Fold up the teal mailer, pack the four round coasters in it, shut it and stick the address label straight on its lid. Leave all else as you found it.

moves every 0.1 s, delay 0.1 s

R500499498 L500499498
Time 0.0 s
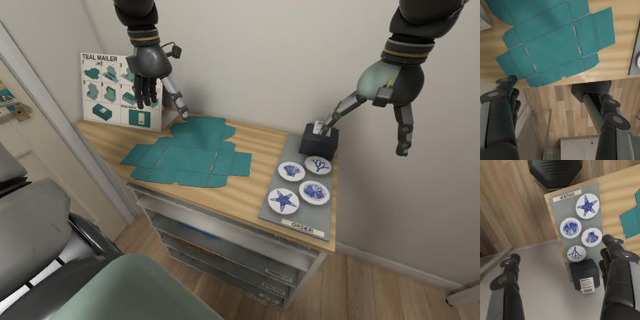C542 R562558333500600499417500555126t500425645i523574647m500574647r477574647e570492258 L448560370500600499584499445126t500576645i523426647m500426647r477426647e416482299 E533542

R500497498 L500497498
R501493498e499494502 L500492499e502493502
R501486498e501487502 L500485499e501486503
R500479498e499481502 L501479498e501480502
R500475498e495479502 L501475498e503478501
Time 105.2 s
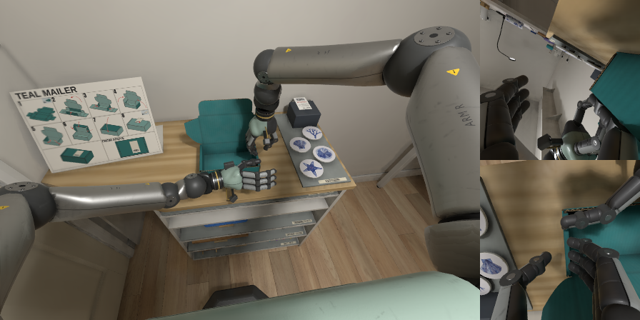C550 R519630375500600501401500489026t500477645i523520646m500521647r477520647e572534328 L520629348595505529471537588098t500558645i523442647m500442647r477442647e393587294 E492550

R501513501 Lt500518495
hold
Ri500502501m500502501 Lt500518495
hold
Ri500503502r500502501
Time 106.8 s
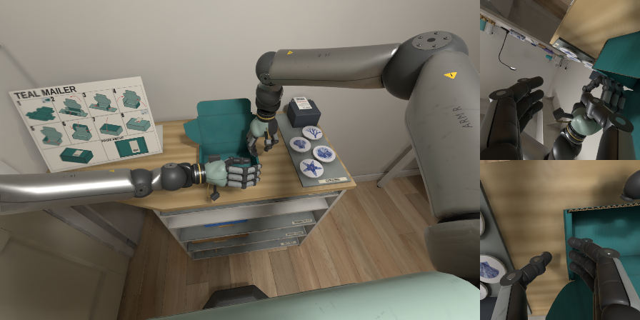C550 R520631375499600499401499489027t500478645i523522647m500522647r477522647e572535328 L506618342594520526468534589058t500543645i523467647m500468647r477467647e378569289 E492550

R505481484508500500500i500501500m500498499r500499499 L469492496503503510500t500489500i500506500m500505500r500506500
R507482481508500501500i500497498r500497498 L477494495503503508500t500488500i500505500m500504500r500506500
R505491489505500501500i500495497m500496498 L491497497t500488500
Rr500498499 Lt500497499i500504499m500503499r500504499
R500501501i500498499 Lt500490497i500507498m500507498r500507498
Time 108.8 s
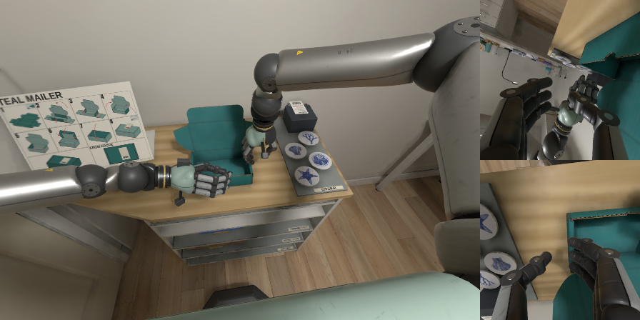C550 R515625361499600509401500489026t500478645i523521646m500521646r477521647e579530324 L487615331592533522469526591026t500522645i523479647m500479647r477480647e364557273 E492550

L500499499
hold
hold
hold
hold
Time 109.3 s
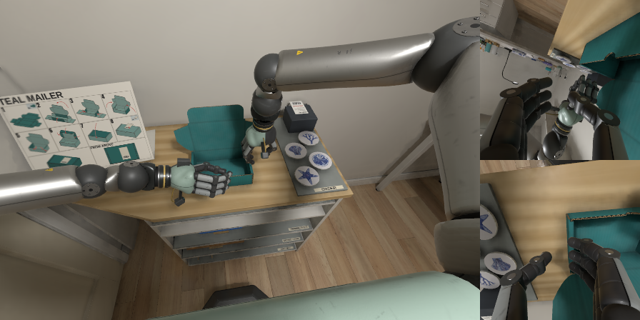C550 R515625361499600509401500489026t500478645i523521646m500521646r477521647e579530324 L487615331592533522469526591026t500522645i523479647m500479647r477480647e365557273 E492550

R525497494499500500500t500497500i500503500m500502500r500502500 L493498501492492506500
R550496490498500500500t500494500i500506500m500506500r500506500 L486498504483485511500
R559498489498500500500t500491500i500509500m500509500r500509500 L485497505480483513500
R559501490498500500500t500489500i500511500m500511500r500511500e543502479 L485498506480482514500
R558504491498500499500t500488500i500512500m500512500r500512500e541503477 L483499508480482514500
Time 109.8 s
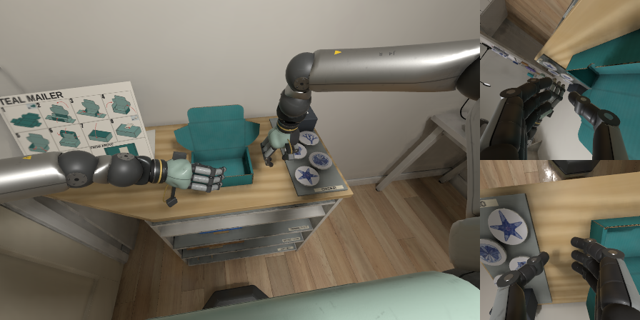C550 R535624358499600507401500489038t500472645i523527646m500527646r477527647e594531319 L480615334579553530445539574026t500523645i523479647m500479647r477479647e363551272 E492550

R557509492498501499500t500487500i500512500m500512500r500512500e537508477 L481501508480482514500
R553518495t500487500i500512500m500512500r500512500e532512479 L480501509480482514500
R548524497499500499500t500487500i500512500m500512500r500512500 L479501510480481514500
R528516498t500487500i500512500m500512500r500512500 L479504511480482514500
R509505499t500487500i500512500m500512500r500512500 L477506513480482514500e528476526
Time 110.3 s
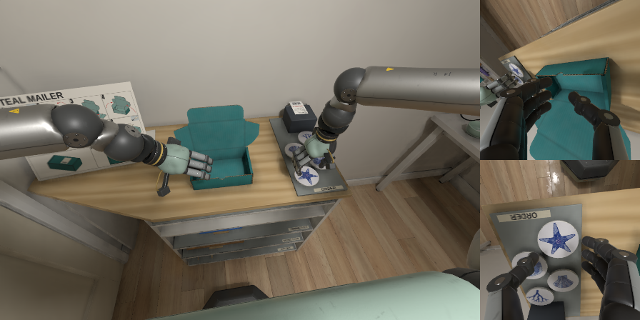C550 R563633354500600503401500489073t500455645i523545647m500545647r477545647e614536306 L468617339550582528415540534026t500523645i523479647m500479647r477479647e369537280 E492550

R500499499500500500500t500487500i500512500m500512500r500512500 L472508516480482514500e530478526
Rt500487500i500512500m500512500r500512500 L467513519480482513500
L465519522484486511500
R499499499 L465523523488490508500
L478514514494495504500
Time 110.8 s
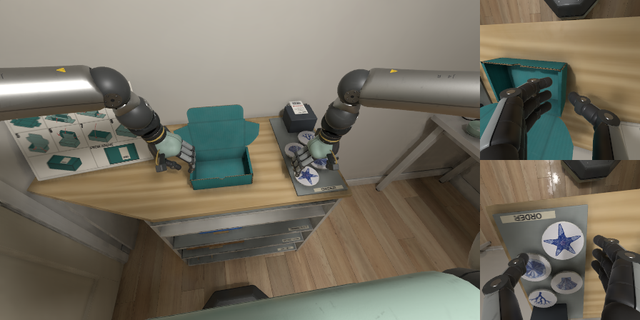C550 R564633354499600504401500489105t500438645i523561647m500561647r477561647e615537305 L451624350523597508403524494026t500523645i523479647m500479647r477479647e384529292 E492550

hold
hold
hold
hold
L500500500
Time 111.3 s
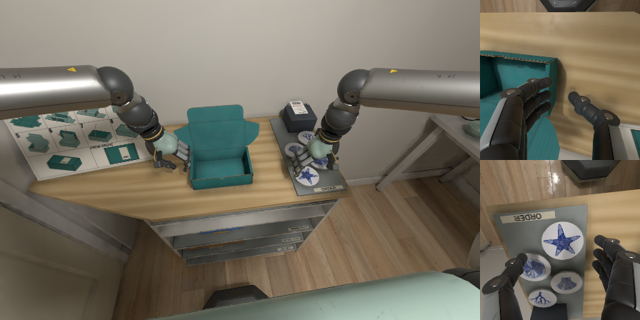C550 R564633354499600504401500489107t500437645i523562647m500562647r477562647e615537305 L447627352521598506403521491026t500523645i523479647m500479647r477479647e386530295 E492550

R499500500
hold
R499499499
hold
hold
R499507498
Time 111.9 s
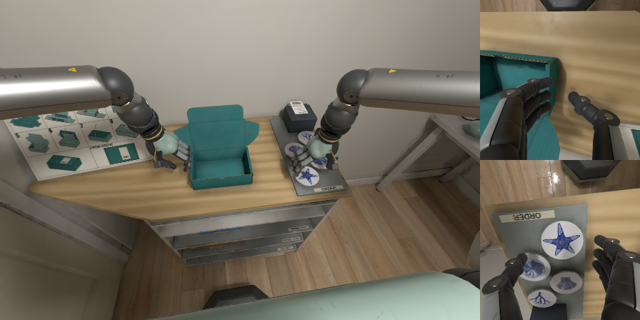C550 R564633354499600504401500489108t500437645i523562647m500562647r477562647e615537305 L448627352521598506403521491026t500523645i523479647m500479647r477479647e386530294 E492550

R498515498
R498518498
R498518498
R499517498
R499516499
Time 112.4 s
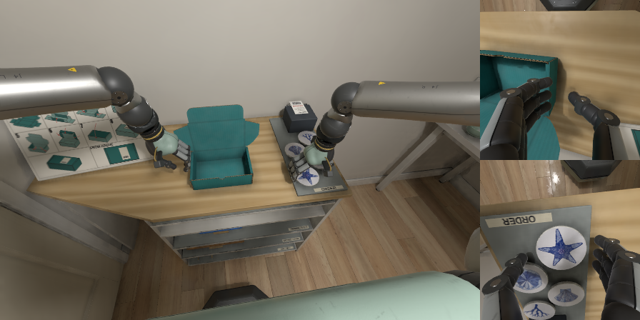C550 R563642354500600503401500489108t500437645i523562647m500562647r477562647e614540306 L448627352521598506403521491026t500523645i523479647m500479647r477479647e386530294 E492550

R499509499
hold
R499499499
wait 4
R500499498
hold
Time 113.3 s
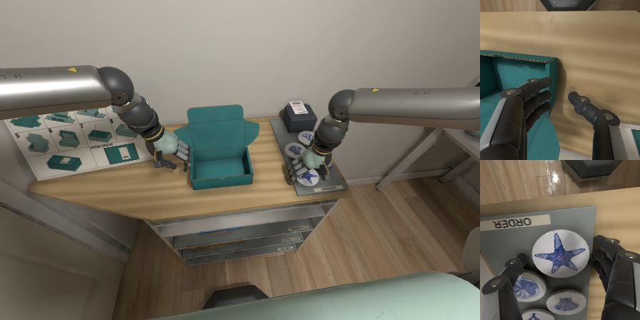C550 R563646354500600504401500489108t500436645i523562647m500562647r477562647e614542307 L448627352521598506403521491026t500523645i523479647m500479647r477479647e386530294 E492550

Rt500500499
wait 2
Rt500504500i500497500m500497500r500498500
Rt500508501i500493500m500493500r500494500
Rt500511501i500490500m500490500r500491500
Rt500511500i500489500m500489500r500489500
R499499499i500489500m500489500r500489500
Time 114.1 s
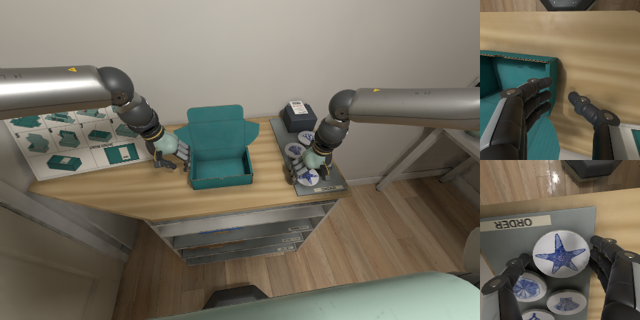C550 R563646354500600504401500489095t500442645i523554647m500554647r477555647e614542307 L448627352521598506403521491026t500523645i523479647m500479647r477479647e386530294 E492550

Rt500507500i500501500m500501500r500489500
Rt500495500i500501500m500504500r500496500
Rt500494500r500496500
Rt500502501i500496500m500495500r500499500
Rt500510501i500493500m500491500r500496500
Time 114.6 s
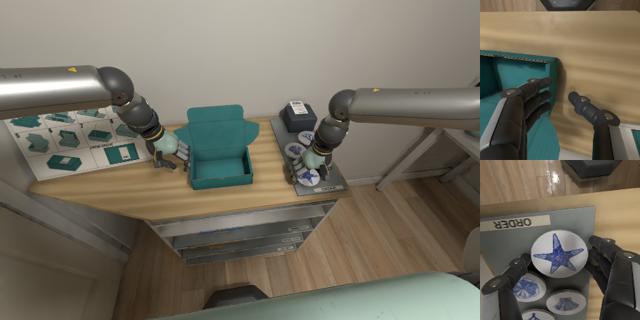C550 R563646354499600504401500489094t500442645i523554647m500554647r477545647e614542307 L448627352521598506403521491026t500523645i523479647m500479647r477479647e386530294 E492550

Rt500517500i500490500m500488500r500493499
hold
Rt500514500i500489500m500490500r500493500
hold
Rm500489500r500492500
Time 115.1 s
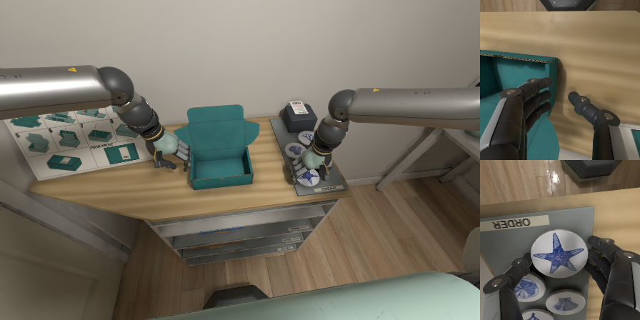C550 R562646354499600504401500489085t500447645i523552646m500550646r477544647e614542307 L448627352521598506403521491026t500523645i523479647m500479647r477479647e387530294 E492550

hold
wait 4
R501495499
R501488499e497492501
R500483499
R500481499
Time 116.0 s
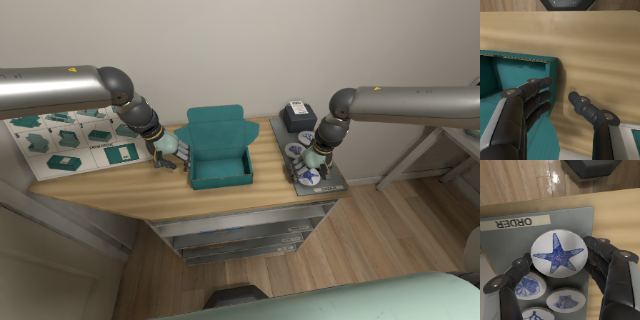C550 R563644354499600503401500489085t500447645i523545647m500550647r477544647e614541307 L448627352521598506403521491026t500523645i523479647m500479647r477479647e386530294 E492550

R500485499
hold
hold
hold
R482480498
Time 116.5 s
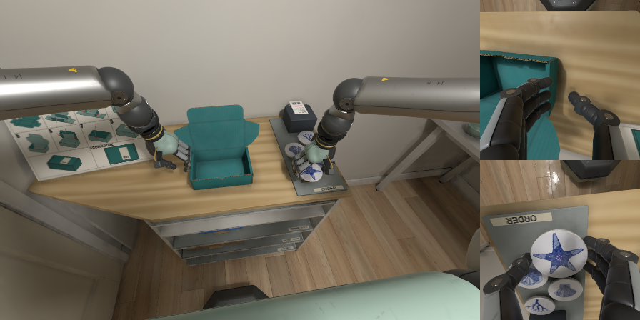C550 R563638354499600504401500489085t500447645i523545647m500550647r477544647e614539306 L448627352521598506403521491026t500523645i523479647m500479647r477479647e386530294 E492550

R463463498501500500500
R449465497502500500500
R442476497502500500500e463485523
R439485496502500500500e457485524
R440490496502500501500e451481521
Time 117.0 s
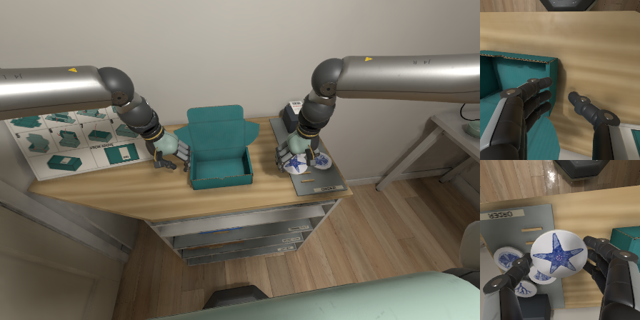C550 R543625354499600506401500489085t500447645i523545647m500550647r477544647e603532313 L448627352520598506403521491026t500523645i523479647m500479647r477479647e386530295 E492550

R439493495e448483519
R440496494
R444499494
R448500496
R450501501
